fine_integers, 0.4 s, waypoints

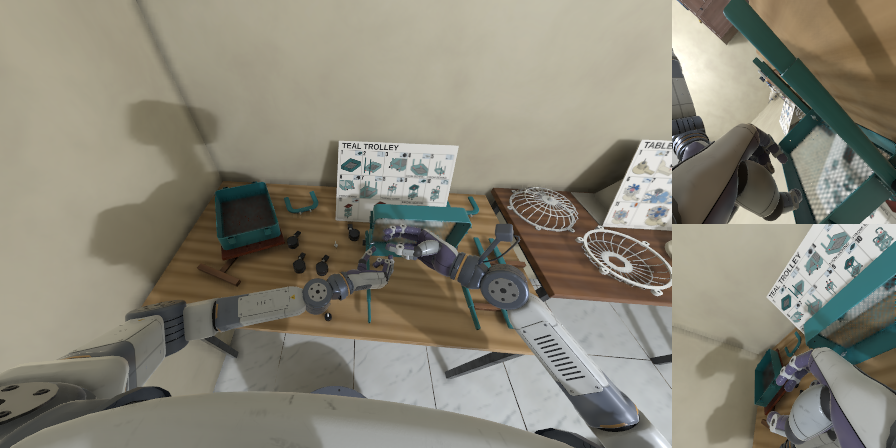R 439 -92 270, 0 100 0, 94 0 -35, 34, tips 15 22 124, 24 71 125, 6 71 125, -9 40 66, -22 39 60. L 488 -94 137, 93 -36 5, 35 92 17, 23, tips 15 -20 125, 15 -73 125, 6 -44 74, -10 -40 66, -22 -39 60. Base. Head 5 49. Camera 127 6 678, 65 5 -76, 8 -100 0
43924,-9182,27025,-13576,-9468,-9443,3402,1488,2225,12433,2359,7135,12514,606,7119,12501,-948,4025,6586,-2152,3875,5965,48823,-9435,13738,4036,14671,-1568,2277,1530,-2029,12465,1531,-7258,12499,640,-4355,7412,-966,-4008,6634,-2155,-3885,5997,0,0,0,816,8588

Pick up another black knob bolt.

43924,-9184,27035,-13576,-9470,-9443,3406,1503,2217,12432,2356,7139,12512,603,7123,12498,-948,4024,6595,-2055,3879,5898,46396,-4132,12219,5038,17930,-5134,2266,1565,-2109,12445,1524,-7262,12496,635,-4403,7401,-972,-3963,6600,-2133,-3958,5947,-1,5,0,829,8592
